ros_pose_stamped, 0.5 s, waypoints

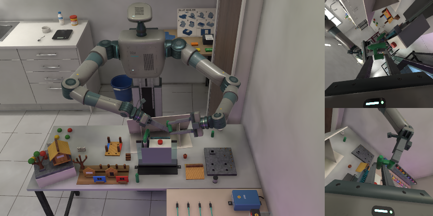R 627 161 336, 13 88 -47, 83 16 54, 20. L 657 182 374, -8 -96 -26, 51 18 -84, 46. Base. Camera 1852 160 1491, -77 -2 -63, 0 100 -2
right_pose: {position: {x: 0.6267, y: 0.1607, z: 0.3359}, orientation: {x: -0.434, y: -0.738, z: -0.479, w: 0.193}}
right_gripper: {position: 0.0197}
left_pose: {position: {x: 0.6566, y: 0.1818, z: 0.3738}, orientation: {x: 0.237, y: 0.757, z: -0.594, w: 0.130}}
left_gripper: {position: 0.0461}
base: {forward: 0.0000, left: 0.0000, turn_left: 0.000}

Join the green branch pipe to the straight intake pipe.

right_pose: {position: {x: 0.7587, y: 0.0679, z: 0.3232}, orientation: {x: -0.525, y: -0.702, z: -0.416, w: 0.242}}
right_gripper: {position: 0.0000}
left_pose: {position: {x: 0.7046, y: 0.2296, z: 0.3937}, orientation: {x: 0.237, y: 0.757, z: -0.594, w: 0.131}}
base: {forward: 0.0001, left: 0.0002, turn_left: 0.001}
